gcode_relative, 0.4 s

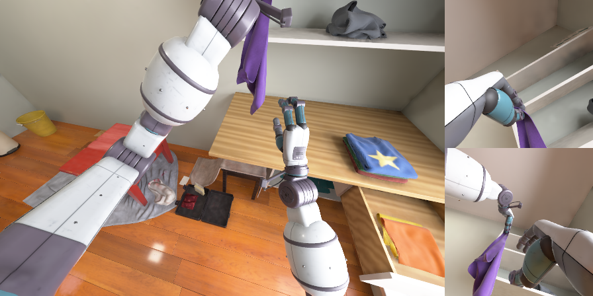R 640 -188 1087, 98 9 17, -17 -1 98, 59, tips 22 18 153, 30 97 155, 6 98 155. L 804 -112 1385, 91 -32 -27, -26 8 -96, 0, tips 21 -49 153, 30 -64 155, 6 -60 154. Base. Head 0 46. Camera 228 0 1354, 69 0 -72, 0 -100 0

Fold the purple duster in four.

T1 G91 G1 X0.0 Y0.0 Z0.0 A0.0 B0.0 C0.0 S58.4
